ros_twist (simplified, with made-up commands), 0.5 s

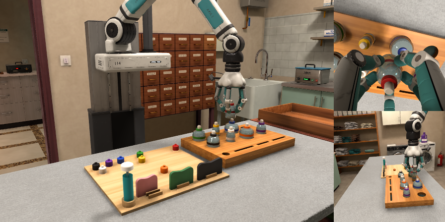R 510 311 141, 0 -1 -100, 56 83 -1, 37, tips 0 -27 146, 25 -8 146, 15 22 146, -16 22 146, -26 -8 146. Base. Camera 1358 -375 382, -88 42 -23, 43 90 -1

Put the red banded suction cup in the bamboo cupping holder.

twist: {linear: {x: -0.054, y: 0.200, z: -0.059}, angular: {x: 0.00, y: 0.00, z: 0.00}}
gripper: {position: 0.022}
thumb: {thumb_x: 0.000, thumb_y: 0.000, thumb_z: 0.000}
index: {index_x: 0.000, index_y: 0.000, index_z: 0.000}
middle: {middle_x: 0.000, middle_y: 0.000, middle_z: 0.000}
ring: {ring_x: 0.000, ring_y: 0.000, ring_z: 0.000}
little: {little_x: 0.000, little_y: 0.000, little_z: 0.000}
cmd_vel: {linear: {x: 0.000, y: 0.000}, angular: {z: 0.000}}
